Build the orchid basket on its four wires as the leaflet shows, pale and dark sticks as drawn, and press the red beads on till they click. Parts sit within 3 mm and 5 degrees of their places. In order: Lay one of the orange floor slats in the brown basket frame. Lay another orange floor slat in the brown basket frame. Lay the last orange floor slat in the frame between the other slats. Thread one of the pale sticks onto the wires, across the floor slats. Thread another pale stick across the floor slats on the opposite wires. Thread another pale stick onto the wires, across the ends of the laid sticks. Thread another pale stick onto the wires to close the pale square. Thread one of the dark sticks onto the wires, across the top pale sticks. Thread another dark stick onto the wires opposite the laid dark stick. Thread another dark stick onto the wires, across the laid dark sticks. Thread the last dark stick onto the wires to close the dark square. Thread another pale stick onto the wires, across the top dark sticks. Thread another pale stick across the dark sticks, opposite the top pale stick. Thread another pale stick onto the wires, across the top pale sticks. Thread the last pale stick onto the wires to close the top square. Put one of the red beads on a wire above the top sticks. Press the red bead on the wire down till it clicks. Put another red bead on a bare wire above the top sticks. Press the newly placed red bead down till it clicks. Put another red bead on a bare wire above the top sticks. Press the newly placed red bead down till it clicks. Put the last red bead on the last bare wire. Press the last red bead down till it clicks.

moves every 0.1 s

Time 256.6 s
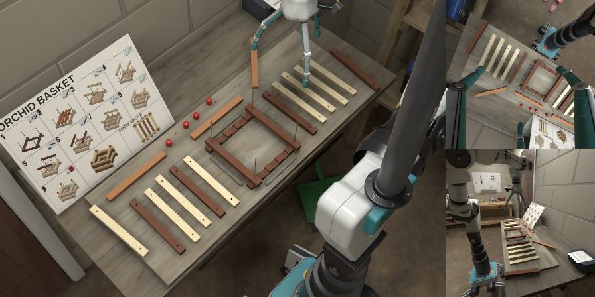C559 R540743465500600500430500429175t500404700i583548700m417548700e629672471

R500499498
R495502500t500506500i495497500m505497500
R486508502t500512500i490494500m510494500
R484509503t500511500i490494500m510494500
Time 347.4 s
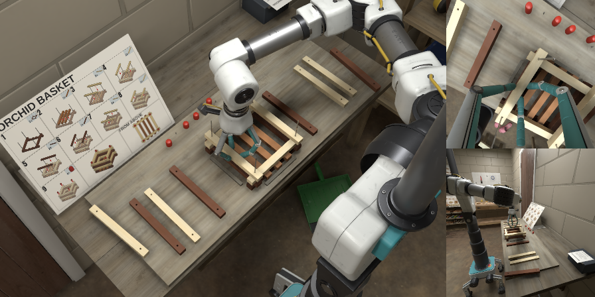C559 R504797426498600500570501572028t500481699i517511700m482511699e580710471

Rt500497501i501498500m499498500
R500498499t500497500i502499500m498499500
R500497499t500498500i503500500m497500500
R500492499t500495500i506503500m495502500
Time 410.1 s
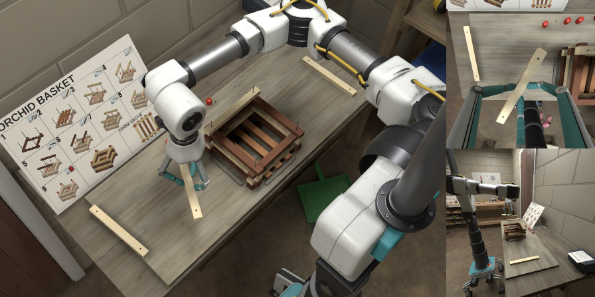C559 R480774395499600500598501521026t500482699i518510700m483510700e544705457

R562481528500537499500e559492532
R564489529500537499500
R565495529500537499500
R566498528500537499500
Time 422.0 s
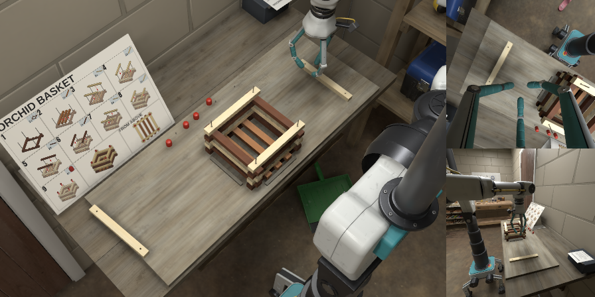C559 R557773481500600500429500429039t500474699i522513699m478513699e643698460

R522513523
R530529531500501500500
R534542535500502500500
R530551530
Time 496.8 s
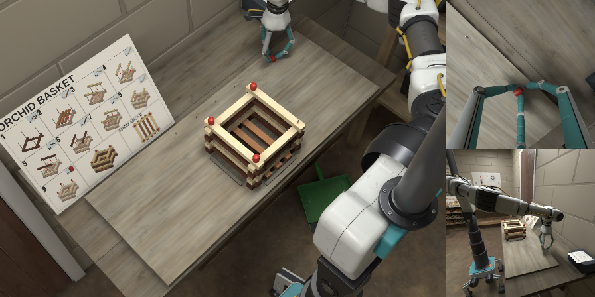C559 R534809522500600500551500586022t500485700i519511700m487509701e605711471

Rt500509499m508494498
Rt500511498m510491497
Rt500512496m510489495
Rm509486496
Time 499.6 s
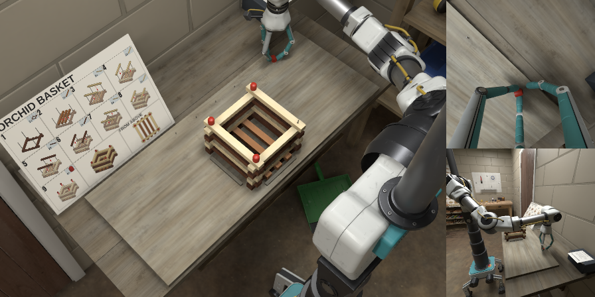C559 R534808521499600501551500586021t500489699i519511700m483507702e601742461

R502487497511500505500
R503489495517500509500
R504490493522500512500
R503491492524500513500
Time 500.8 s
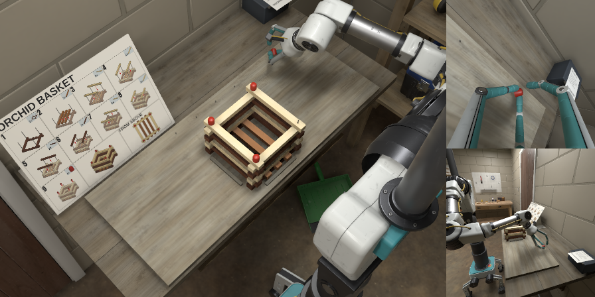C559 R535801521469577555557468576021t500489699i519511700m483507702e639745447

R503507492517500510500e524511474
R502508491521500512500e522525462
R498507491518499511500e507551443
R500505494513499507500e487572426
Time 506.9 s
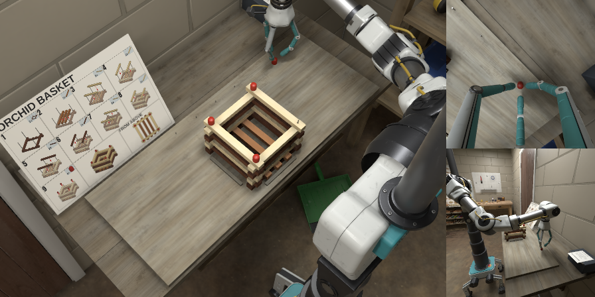C559 R536801518500600500549500587028t500480699i517510700m482510700e604742460

R500511499
R500517498
R500516498
R500511498
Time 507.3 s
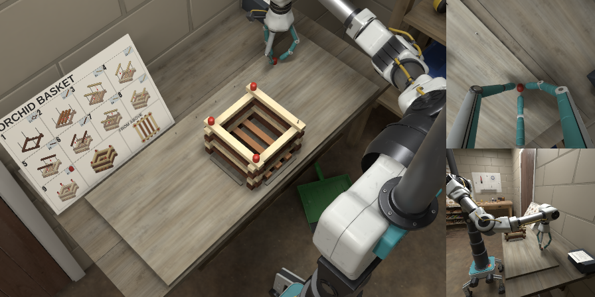C559 R536806518500600500550500587028t500480699i517510700m482510700e604744459

hold
hold
hold
Rt500507500i492496500m508496500
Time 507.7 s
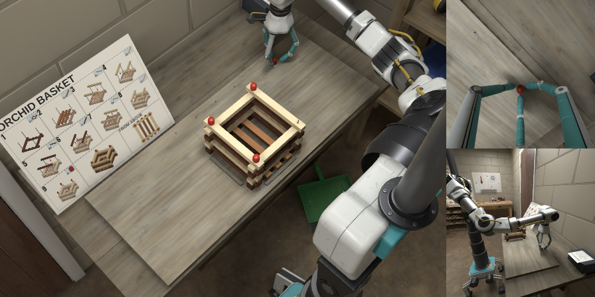C559 R536808518500600500549500587027t500480699i517510700m482510700e604744459

hold
Rt500507500
Rt500505500i497498499m504498499
Rt500508499i495497498m506496498
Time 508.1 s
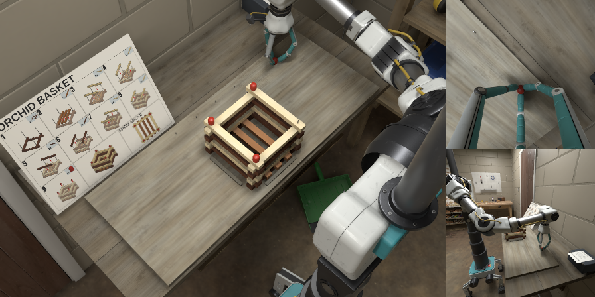C559 R536808518500600500549500587014t500487700i512507700m488508700e604744459

Rt500509498i493495497m509494497
Rt500510498i491494497m510493497
Rt500511497i489492496m510492497
Rt500511496m511491496
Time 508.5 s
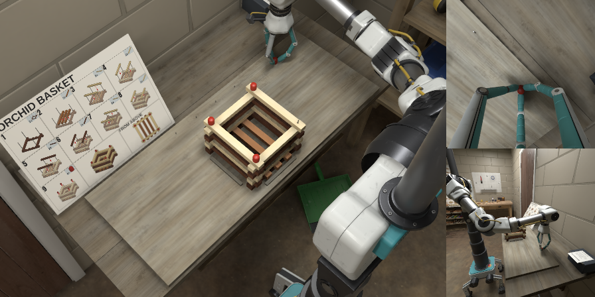C559 R536808518500600500549500587013t500488701i511507700m488508701e604744459

hold
hold
R500492498
R501483497
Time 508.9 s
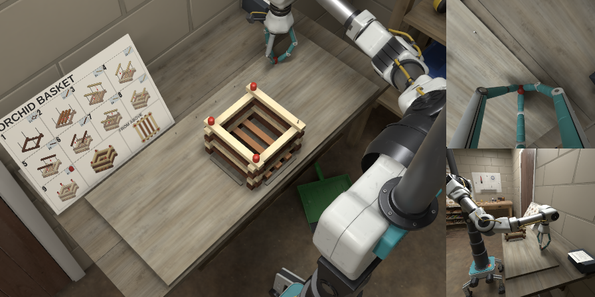C559 R536807518500600500549500587013t500489700i511507700m488508701e604744459

R502468489
R504457478e519483507
R505453462e532474509
R508455449e540466509
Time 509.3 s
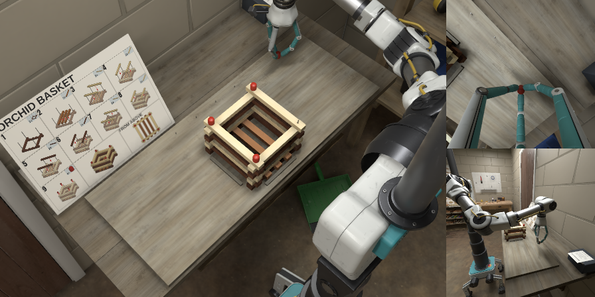C559 R537792510500600501549499587013t500489700i511507700m488508701e610739461

R510462438e542466506
R510468433e539469503
R510474429e533478499
R510477428e529481497
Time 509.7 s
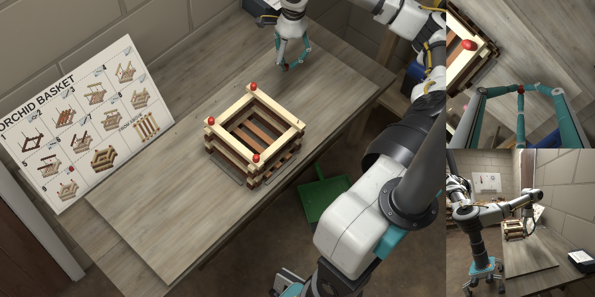C559 R541781486500600502549499587013t500489700i511507700m488508701e624728463

R510479427e525482497
R511480427
R510481427
R510482428e511486500
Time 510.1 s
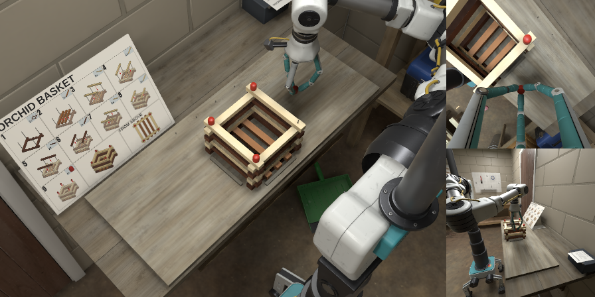C559 R545775461500600501549499587013t500489700i511507700m488508701e631723462

R509483433e506488501
R508485440e502491502
R506490454e500495501
R504495470e502491501
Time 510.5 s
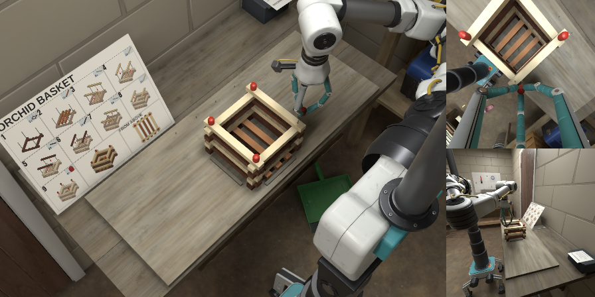C559 R548770441500600501549499587013t500489700i511507700m488508701e631720463

R502498484e506490501
Re506493500
hold
hold
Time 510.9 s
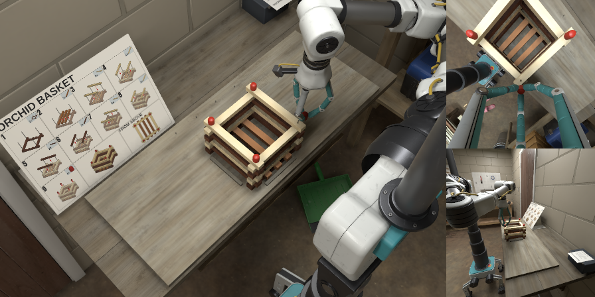C559 R549770439500600500550500587013t500489700i511507700m488508701e631718463

hold
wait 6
R499500498
hold
hold
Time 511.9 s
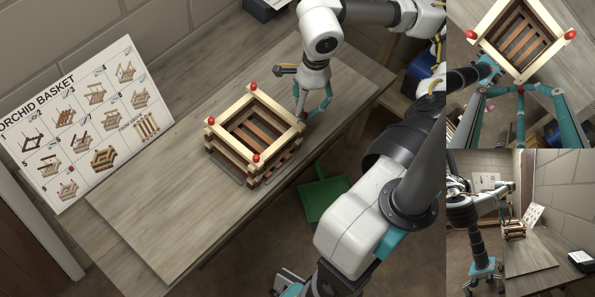C559 R549770439500600500549500587013t500489700i511507700m488508701e630718463

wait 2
R498500498
R495500498500500499500
R493501498499500499500
R492501498499500498500
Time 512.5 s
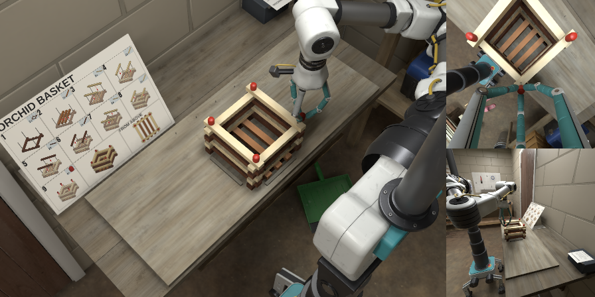C559 R547771439501600499549500587013t500489700i511507700m488508701e628720464

R493502499
R494502499e497498501
R496503499e502495500
R498504498e505492500
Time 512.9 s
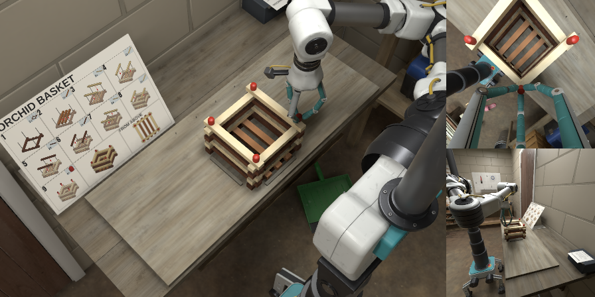C559 R545772439502600499549500587013t500489700i511507700m488508701e625720465

R500505498e507494499
R500506498e507496498
R500505498499500500500
R500503498
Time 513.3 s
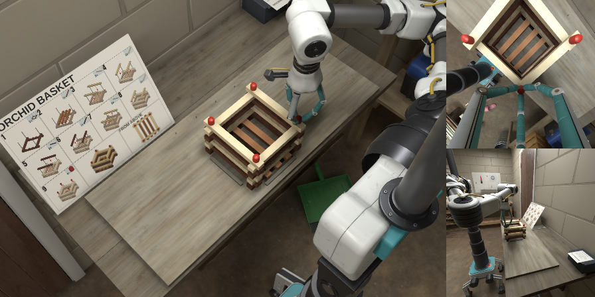C559 R545774439502600499550500587013t500489700i511507700m488508701e626720465

hold
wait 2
Rt500500499i499499499m502498499
Rt500500499i500499500m501500500
Rt500500501i501500500m499500500
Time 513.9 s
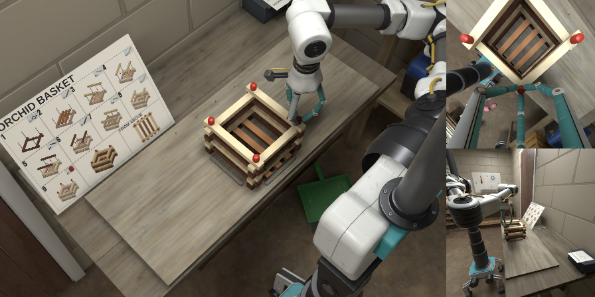C559 R545775439502600498549500587015t500487700i512508700m487508701e626720465

Rt500500501i501500500m499500500
Rt500499500i501501500m498500500
Rt500498499i502501500m498501500
R500494499501500501500t500494499i505503499m496502499
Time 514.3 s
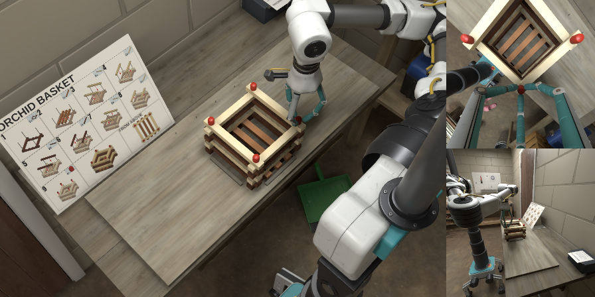C559 R545775439502600498549500587020t500485700i514509700m485509701e626720465

R502489500502500502500t500493500m496502499
R505487504t500495500
R507489508i501500500m499500499
R507495510
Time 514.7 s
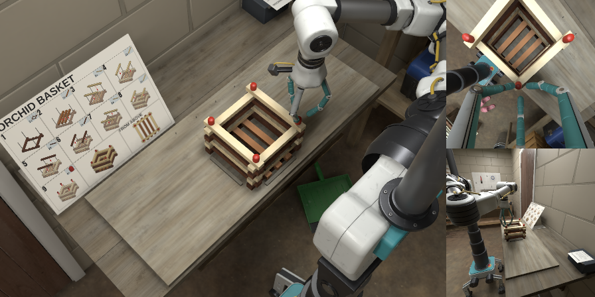C559 R547771441500600500549500587029t500479700i518511699m482510700e629717464

R506501509
R503506505
R502508501
R500509499t500501500
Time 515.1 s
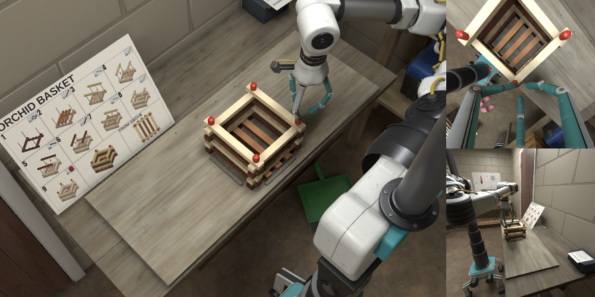C559 R548772443500600499549500587029t500479699i518511700m482510699e632716463

R500511499501500500500t500501500
hold
hold
hold
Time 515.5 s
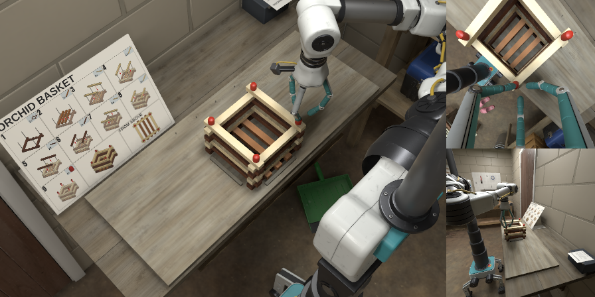C559 R548773443499600499549501587028t500480698i518510700m482510699e633716463

R501500502501501499500t500491502i506503500m494503500
R502492504t500483502i511506500m490506500
R504479513t500478501i512507500m488507500
R507466524t500488500
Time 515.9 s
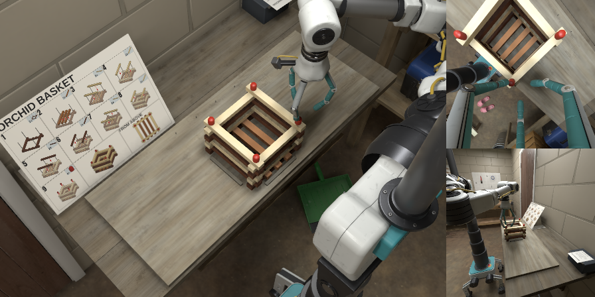C559 R549769446500600500550500587059t500460700i529517700m471517699e633715463

R511463540t500499500
R515467551t500504500
R516473556t500504499
R515478552
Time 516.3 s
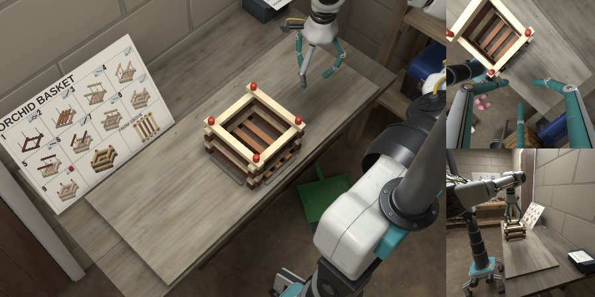C559 R554758465500600499550500587060t500463699i531518700m469518699e639708462

R511484540t500501500
R507490526
R503495512
R501497503
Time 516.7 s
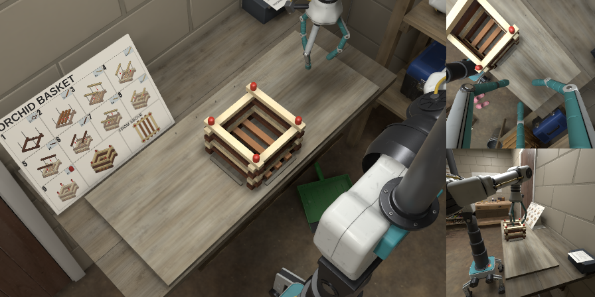C559 R556755474500600500550500587060t500464700i531518700m469518699e641706461

hold
hold
hold
hold
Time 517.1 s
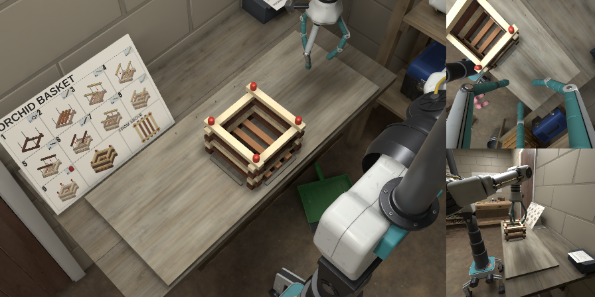C559 R556755474500600500550500587060t500464700i531518700m469518699e641706461

hold
hold
hold
hold
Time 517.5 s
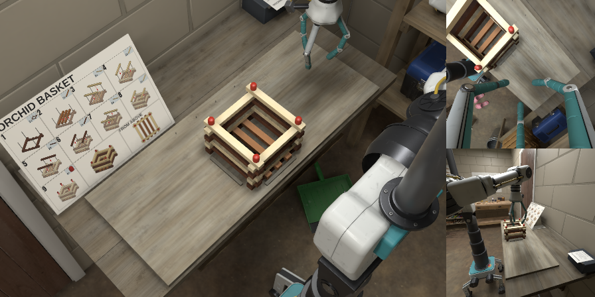C559 R556755474500600500550500587060t500464700i531518700m469518699e641706461

done
